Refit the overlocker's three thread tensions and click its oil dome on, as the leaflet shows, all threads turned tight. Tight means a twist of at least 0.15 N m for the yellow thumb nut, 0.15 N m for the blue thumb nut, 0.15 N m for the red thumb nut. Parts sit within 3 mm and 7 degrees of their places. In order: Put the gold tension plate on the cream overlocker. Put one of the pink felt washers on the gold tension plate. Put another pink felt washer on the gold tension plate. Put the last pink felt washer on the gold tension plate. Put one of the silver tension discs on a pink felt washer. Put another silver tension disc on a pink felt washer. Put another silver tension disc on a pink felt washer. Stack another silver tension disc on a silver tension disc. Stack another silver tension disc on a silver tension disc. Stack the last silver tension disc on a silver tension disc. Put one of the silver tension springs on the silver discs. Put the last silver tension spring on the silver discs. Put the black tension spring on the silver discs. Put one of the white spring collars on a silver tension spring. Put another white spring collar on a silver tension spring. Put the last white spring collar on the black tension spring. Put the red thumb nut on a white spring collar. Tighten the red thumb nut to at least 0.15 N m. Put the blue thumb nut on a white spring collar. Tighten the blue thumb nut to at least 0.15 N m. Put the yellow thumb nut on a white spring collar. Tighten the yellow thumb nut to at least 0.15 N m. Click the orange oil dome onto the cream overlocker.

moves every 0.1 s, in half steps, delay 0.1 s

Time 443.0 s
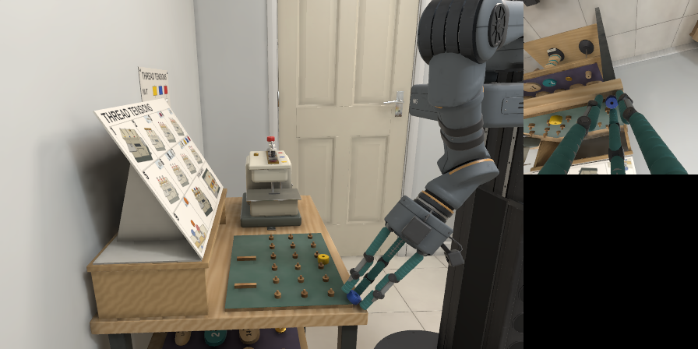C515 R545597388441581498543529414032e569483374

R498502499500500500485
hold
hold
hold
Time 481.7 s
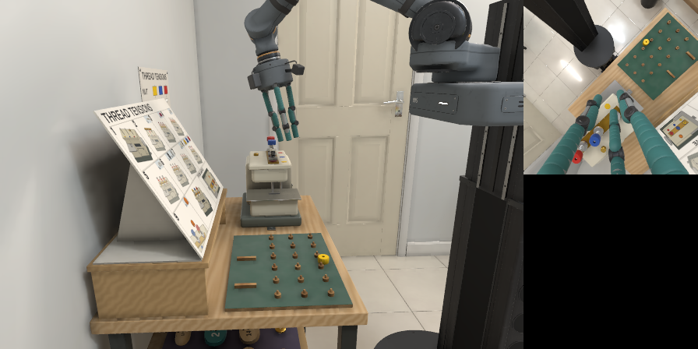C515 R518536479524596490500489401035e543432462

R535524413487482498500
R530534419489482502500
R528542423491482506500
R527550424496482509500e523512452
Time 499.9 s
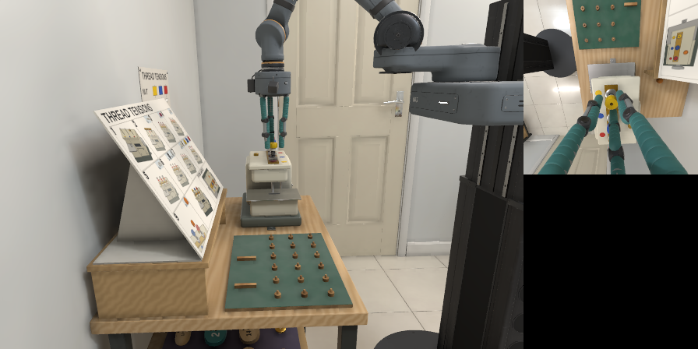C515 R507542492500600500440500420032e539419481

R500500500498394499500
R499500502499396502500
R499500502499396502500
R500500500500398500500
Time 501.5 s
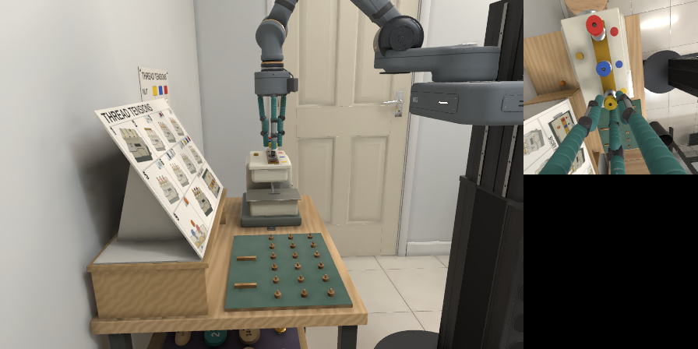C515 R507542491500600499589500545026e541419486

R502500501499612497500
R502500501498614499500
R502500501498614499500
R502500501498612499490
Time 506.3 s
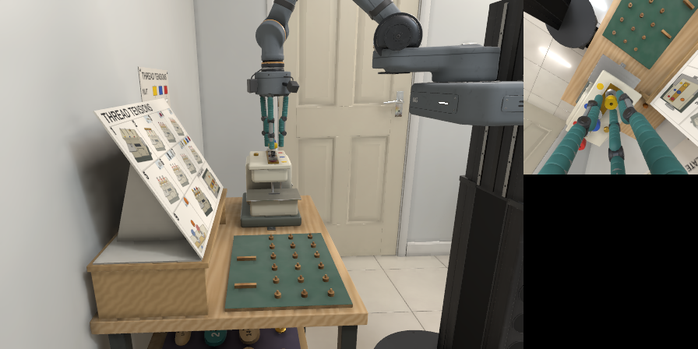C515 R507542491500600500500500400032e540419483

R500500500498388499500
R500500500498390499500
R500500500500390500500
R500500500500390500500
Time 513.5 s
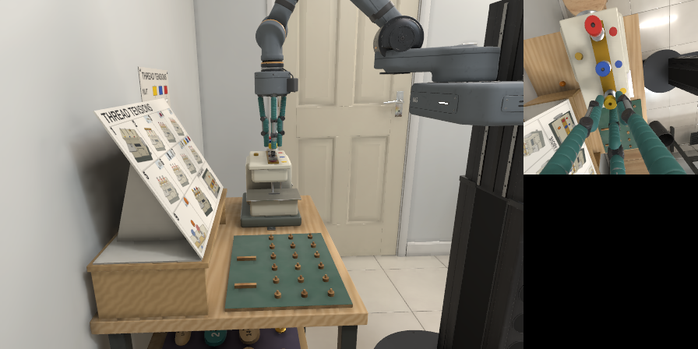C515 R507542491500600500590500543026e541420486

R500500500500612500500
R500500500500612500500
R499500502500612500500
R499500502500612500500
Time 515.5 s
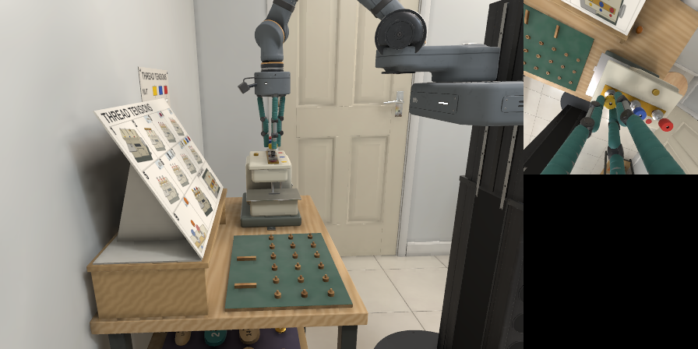C515 R507542491500600499416501554024e539420477

R503498499500612500500
R502498501500610500500
R502498501500610500500
R502498501500610500500e501500498
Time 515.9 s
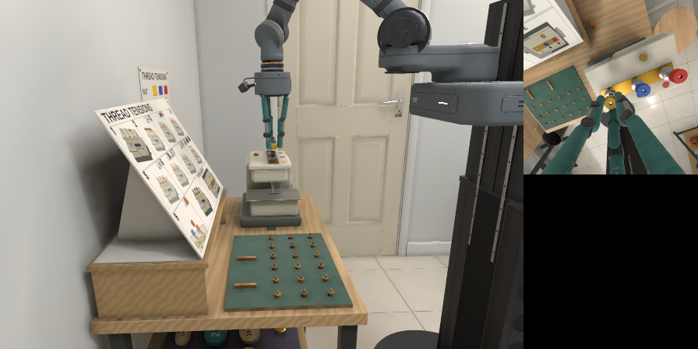C515 R507542491500600500483500599024e540421475

R502498501500604500500
R502498501500566500500
R502498501500524500500
hold
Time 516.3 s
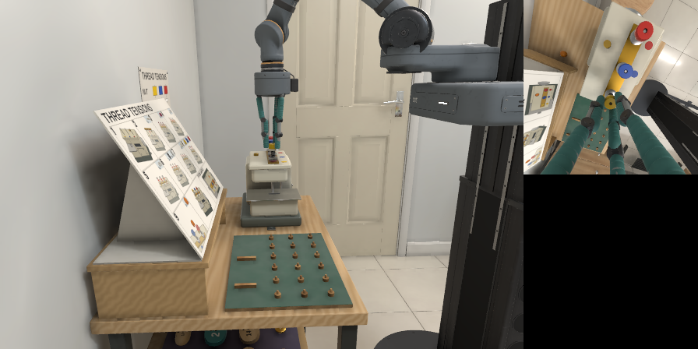C515 R507542491500600500542500591024e540422475

hold
R502498501500452500510
R502498501500406500508
R502498501500388500500
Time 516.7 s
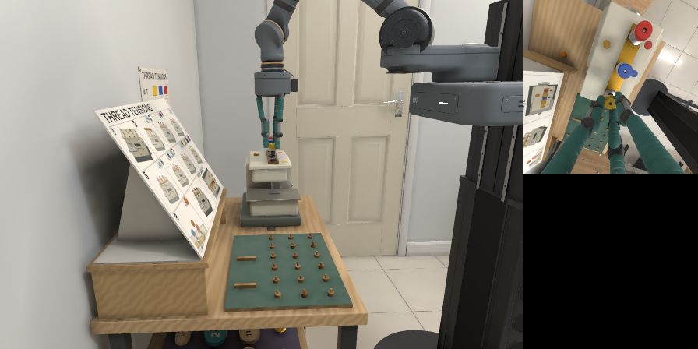C515 R507542492500600500521500598027e540421475

R501500498500388500500
R499500497500388500500
R498500499500390500500
R499500502499388502500
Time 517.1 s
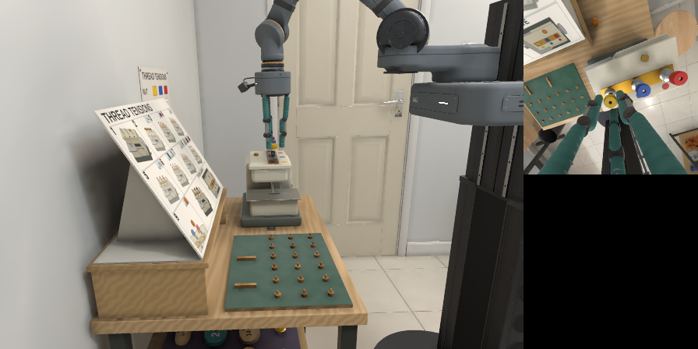C515 R507542491501600500441500581032e539420477

R500500500499388502500
R500500500500390500500
R500500500500390500500
R500500500500388500500
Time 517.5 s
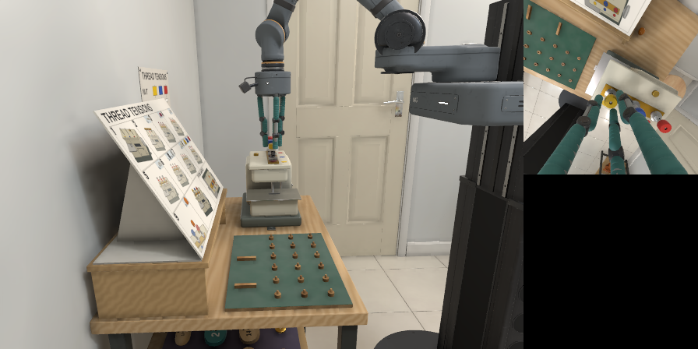C515 R507542491500600500401500511032e539419479

R500500500500390500500
R500500500500390500500
R500500500500390500500
R500500500498390499500
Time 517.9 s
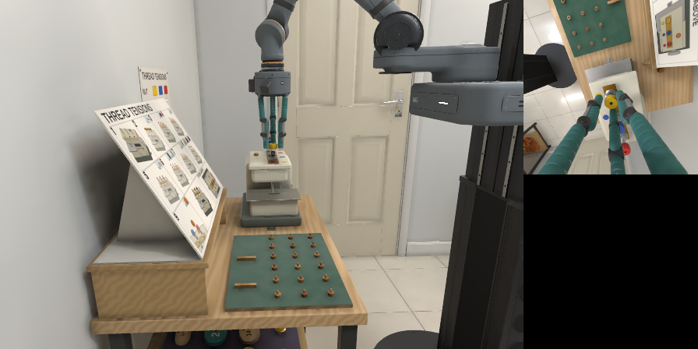C515 R507542491500600500425500434032e539419481

R500500500498388499500
R499500502499388502500
R500500500499390502500
R500500500500388500500
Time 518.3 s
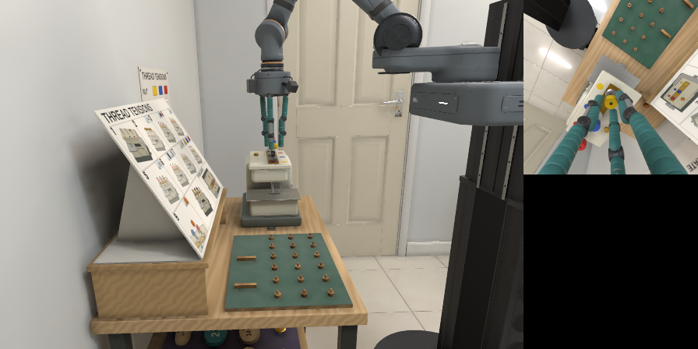C515 R507542492500600500498500400032e540419483

R500500500500388500500
R500500500500388500500
R500500500500390500500
R500500500500390500500
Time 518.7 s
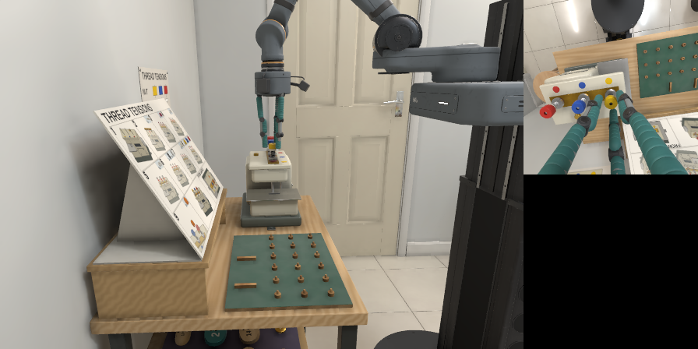C515 R507542492500600500573500432032e540419485

R500500500500390500500
R500500500500390500500
R500500500500388500500
R500500500500388500500
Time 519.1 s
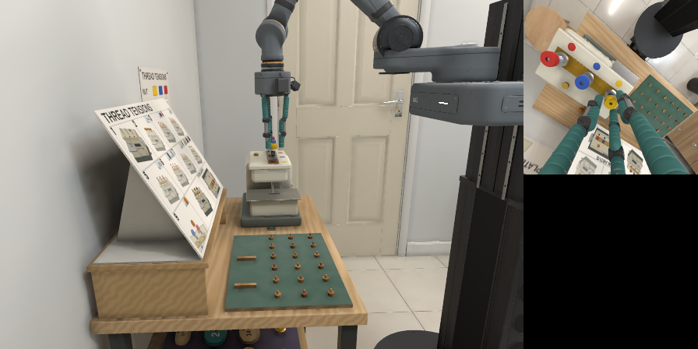C515 R507542491500600500600500508032e541420486

R500500500500404500485
R500500500500480500500
R500500500500564500500
R500500500500604500500
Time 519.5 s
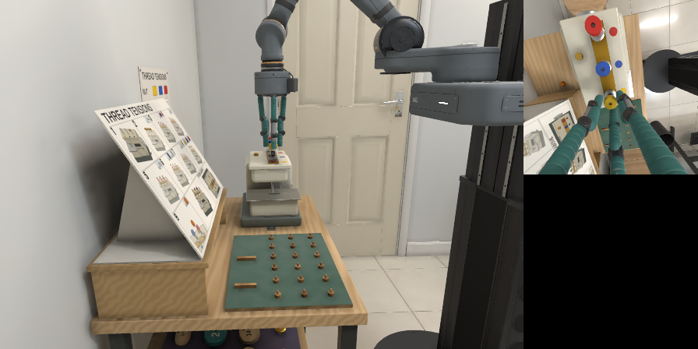C515 R507542491500600500590500544027e542420487

R502500501498612499500
R502500501498614499500
R502500501500612500500
R502500501500610500490
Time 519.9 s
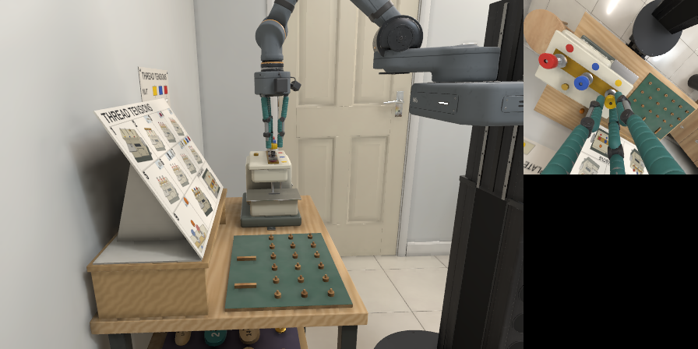C515 R507542491500600499593500463024e541419485

R502500501500612500500
R502500501500612500500
R502500501498612499500
R502500501498612499500
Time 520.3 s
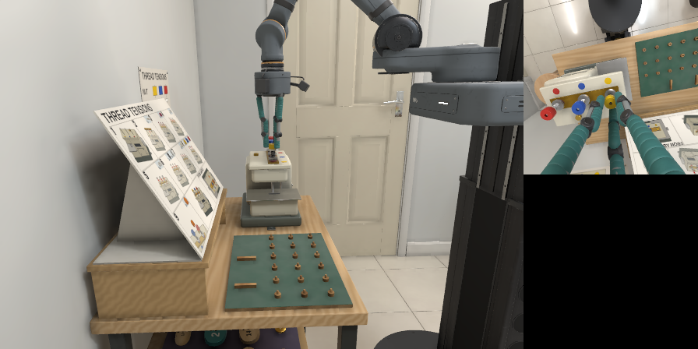C515 R507542491500600500535500406024e540419484

R502500501500610500500
R502500501500610500500
R502500501498612499500
R502500501498610499500
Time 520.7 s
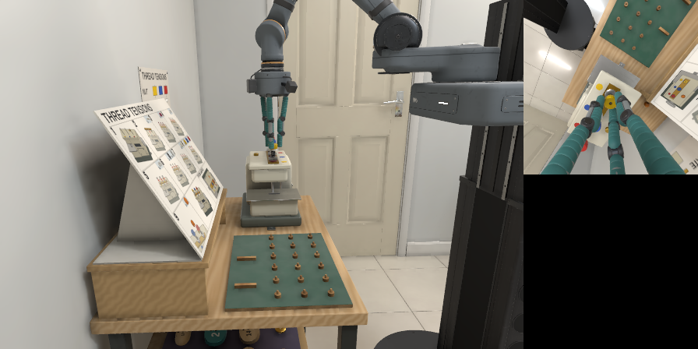C515 R507542491500600500455500411024e539419482

R502500501500610500500
R502500501500612500500
R502498501498612499500
R502498501498610499500
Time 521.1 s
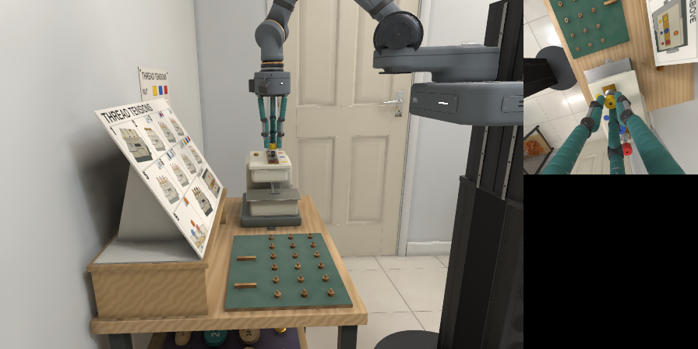C515 R507542491500600500404500474024e539419480

R502498501500610500500
R502498501500610500500
R502498501500612500500
R502498501500612500500
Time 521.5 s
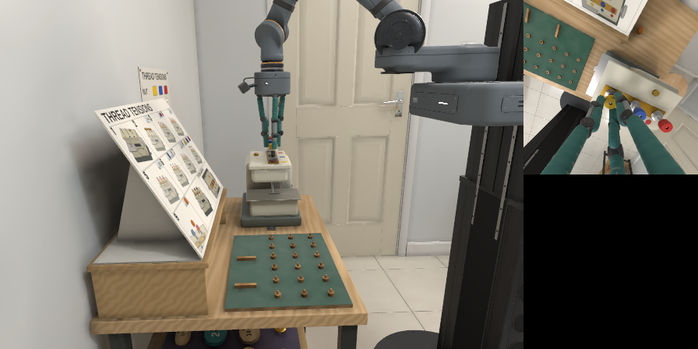C515 R507542491500600500415500552024e539420478

R502498501500614500500
R502498501500614500500
R502500501498614499500
R502500501498614499500
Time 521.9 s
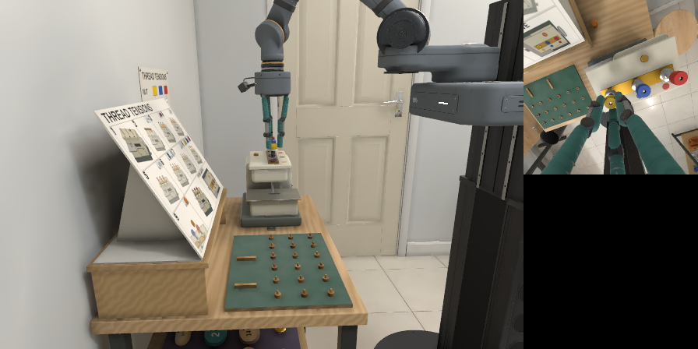C515 R507542491500600499481501598025e540421476

R502500501501606498500
R502500501501570498500
R503500499500530500500
hold
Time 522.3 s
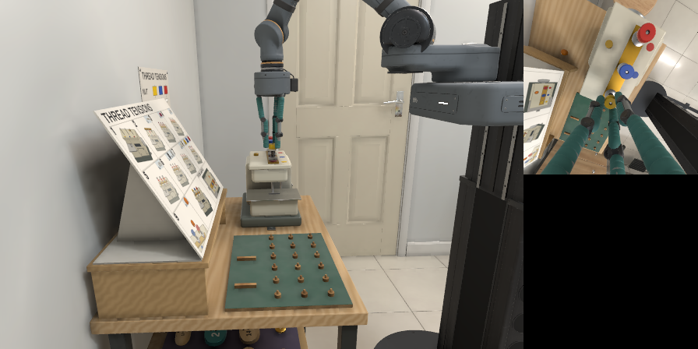C515 R507542491500600500539500592024e540422474

hold
R502498501500502500511
hold
hold
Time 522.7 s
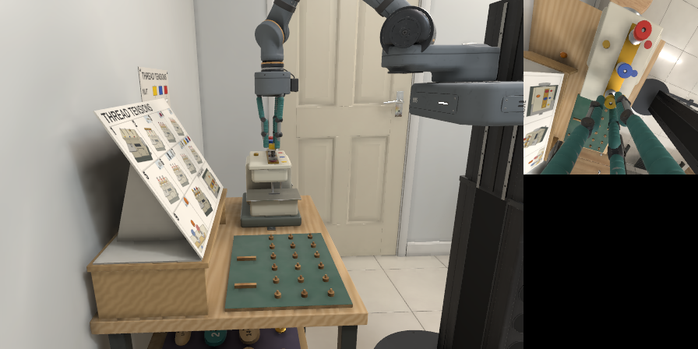C515 R507542491500600499540500591026e540422474

R500500500
R498498499
R498478499
R500460500
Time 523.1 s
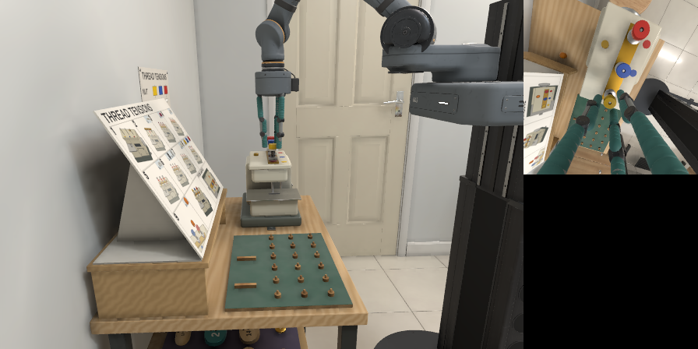C515 R507541491500600499541500591035e541421474

R502468501
hold
hold
hold
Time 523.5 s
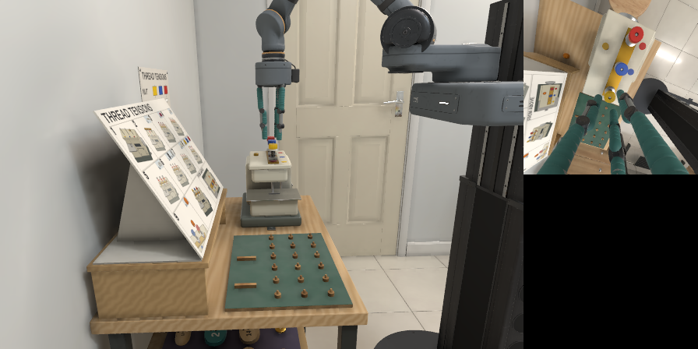C515 R507536492500600500541500591035e543419473

hold
R501500498
B504500500
B517500500
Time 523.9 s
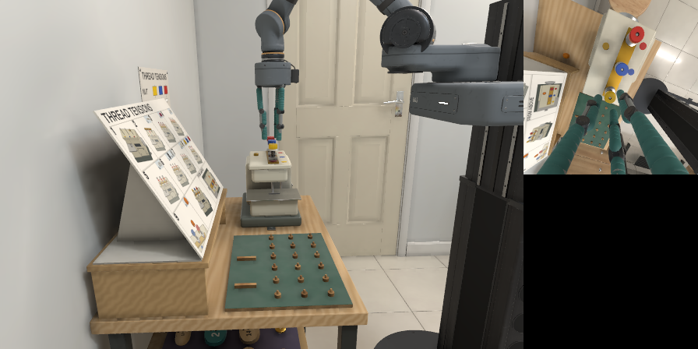C515 R507536492500600500541500591035e543419473

B533500501
B543500501
B537500501
hold
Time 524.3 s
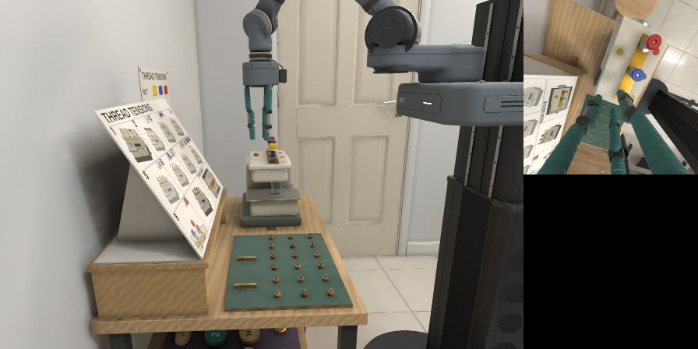C515 R493536491500600500541500591035e527419472

hold
hold
hold
hold
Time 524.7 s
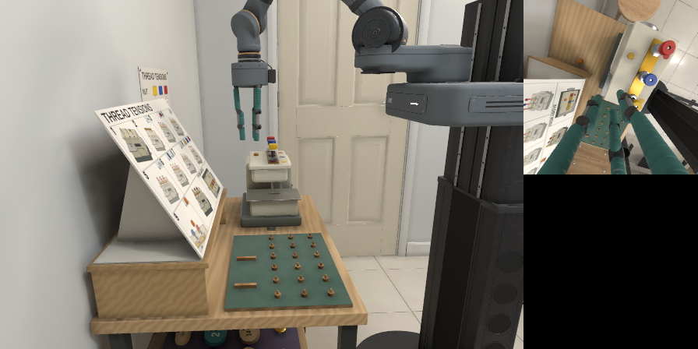C515 R492535491499600500541501591035e527419472

hold
hold
hold
hold
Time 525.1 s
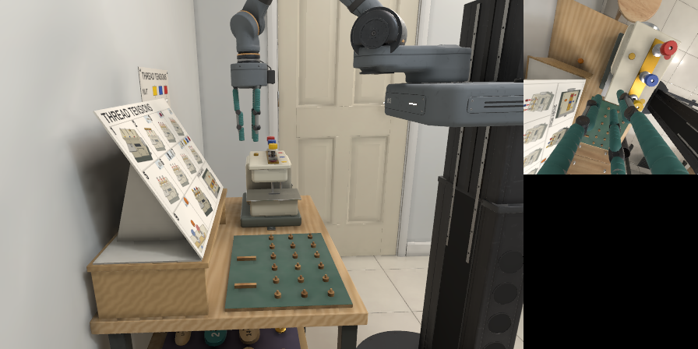C515 R491536491500600500541500591035e527419472

hold
R491500506500464500500
R484498513501428498500
R478498519501414498500
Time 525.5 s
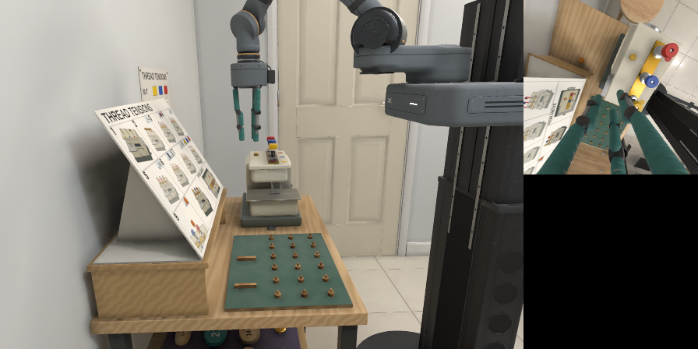C515 R490536491500600500523500597035e526419473

R473500518500414500500
R472500520499414502500
R471502521499412502500
R468502522499412502500
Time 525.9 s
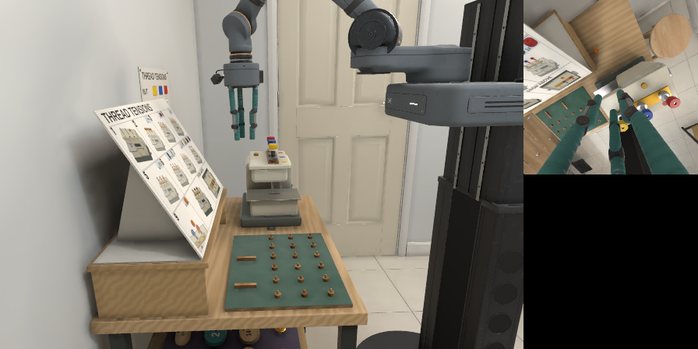C515 R484536496501600500460500592035e522421478

R468504519496414502500
R466508518495414504500
R466510518494414506500
R467510516494414506500
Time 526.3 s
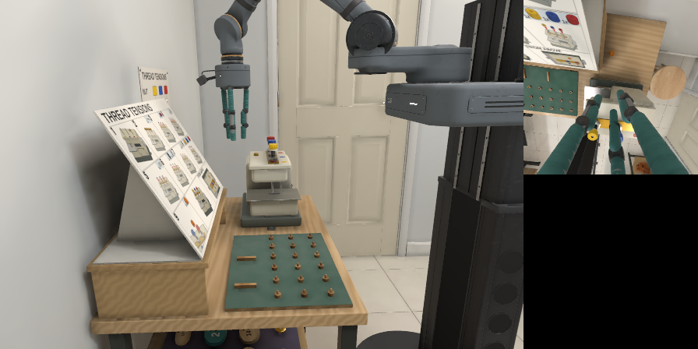C515 R477537500500600497412501548035e518425484

R467514516496412507500
R467518514496414507500
R466520511494414508500
R467522509496414509500
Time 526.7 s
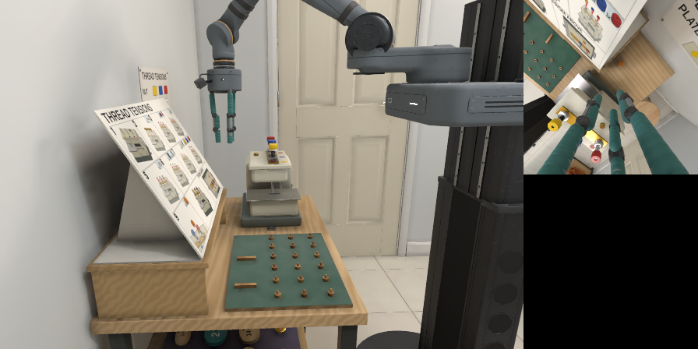C515 R470540503500600493401499485035e514432491

R470526509496414509500
R471530504495414511500
R472534503497414512500
R472538503495414514500
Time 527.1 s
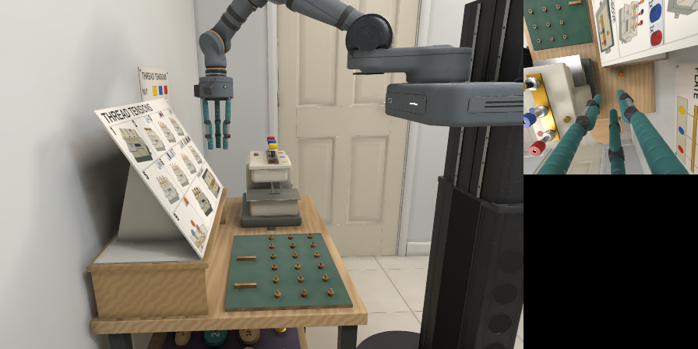C515 R464547504499599488430491429035e509440495

R474540499495414514500
R477544499497416515500
R477548494497416515500
R480552494496416517500
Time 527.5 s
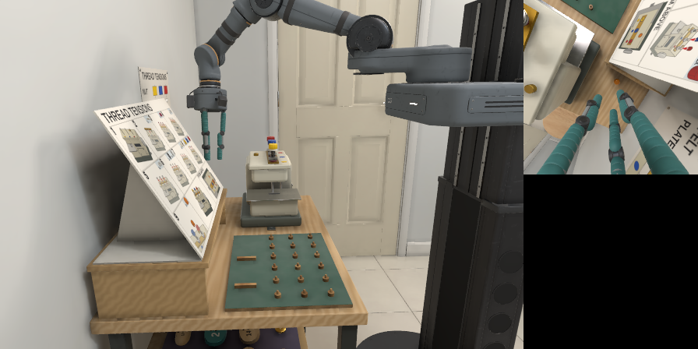C515 R458556504498599485488484402035e505450499

R482556490498414518500
R484558492499414519500
R485558487502414518500
R487560487503414517500
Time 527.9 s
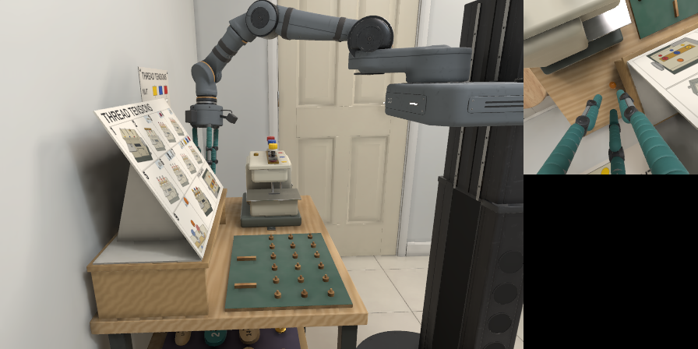C515 R455568502497598481551485415035e503463500

R490562486503420517500
R493564488502452511500
R496562488501484506500
R497550491
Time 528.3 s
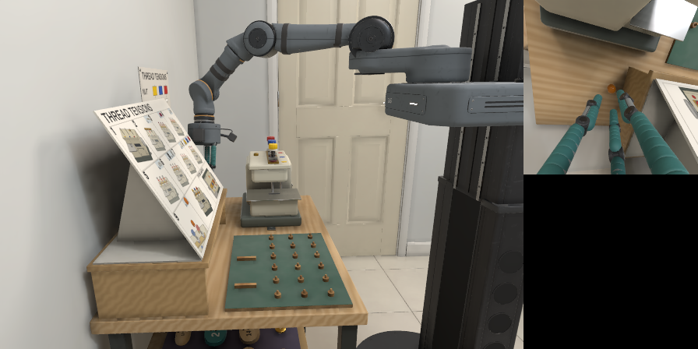C515 R453582499497598481584492447035e501475499

R498534492
R498520496
R499512497
hold
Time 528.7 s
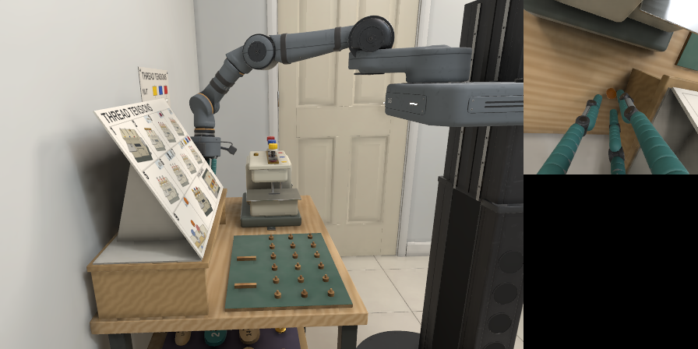C515 R453588497497598481584493447035e501480498

hold
hold
hold
R501514496
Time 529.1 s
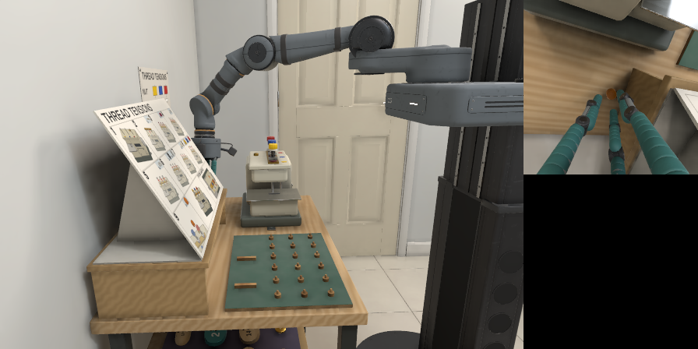C515 R453589497496598481584493446035e501480498

R503526492
R501532491
R499528494
R501526496
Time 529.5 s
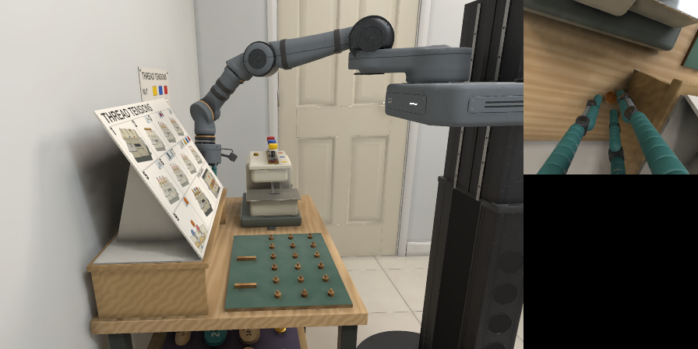C515 R453595495497598481584493446035e501485497

R499520497
hold
hold
hold
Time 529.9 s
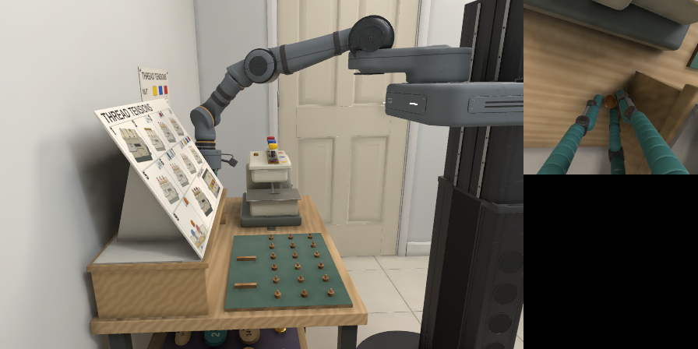C515 R453597495497598481584493446035e501488496

R500500500500498500480
hold
R500502500500500500500
hold
hold
